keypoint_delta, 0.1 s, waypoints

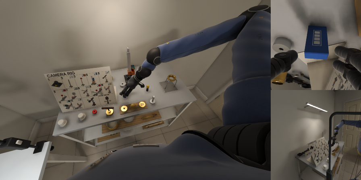R -85 565 453, -53 83 15, -27 0 -96, 69, tips 0 -47 176, 15 45 178, -15 46 178. Base. Camera 659, 0 78 62, 100 0 0

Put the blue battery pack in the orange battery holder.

R499516500499499490504499508t500505500i500495500m500495500 B500500500
